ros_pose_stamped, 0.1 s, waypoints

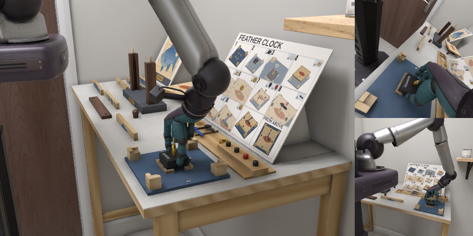R 393 -197 37, -10 -2 -99, -20 98 0, 32, tips 14 15 124, 13 79 125, 6 45 63, -10 43 56, -22 42 51. Base. Camera 240 -1010 410, 19 93 -32, 98 -20 -2
pose: {position: {x: 0.3926, y: -0.1974, z: 0.0365}, orientation: {x: 0.101, y: -0.994, z: 0.006, w: 0.052}}
gripper: {position: 0.0320}
thumb: {thumb_x: 0.0142, thumb_y: 0.0148, thumb_z: 0.1244}
index: {index_x: 0.0132, index_y: 0.0789, index_z: 0.1252}
middle: {middle_x: 0.0062, middle_y: 0.0447, middle_z: 0.0626}
ring: {ring_x: -0.0105, ring_y: 0.0426, ring_z: 0.0559}
little: {little_x: -0.0220, little_y: 0.0416, little_z: 0.0510}
base: {forward: 0.0000, left: 0.0000, turn_left: 0.000}

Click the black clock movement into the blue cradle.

pose: {position: {x: 0.3929, y: -0.1986, z: 0.0343}, orientation: {x: 0.101, y: -0.994, z: 0.006, w: 0.051}}
gripper: {position: 0.0171}
thumb: {thumb_x: 0.0163, thumb_y: 0.0509, thumb_z: 0.1144}
index: {index_x: 0.0189, index_y: 0.0429, index_z: 0.1144}
ring: {ring_x: -0.0097, ring_y: 0.0421, ring_z: 0.0563}
little: {little_x: -0.0214, little_y: 0.0406, little_z: 0.0516}
base: {forward: 0.0004, left: 0.0001, turn_left: 0.000}
